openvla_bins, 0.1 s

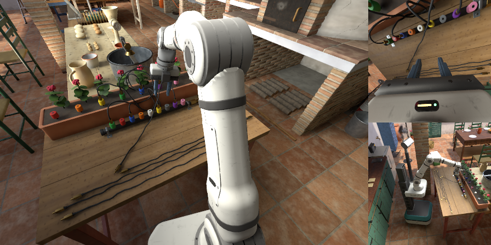R -98 -133 733, -19 73 66, 95 -3 31, 43. Base. Camera 1446, 0 -70 -71

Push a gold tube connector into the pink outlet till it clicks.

114 143 117 112 135 132 99 128 128 128
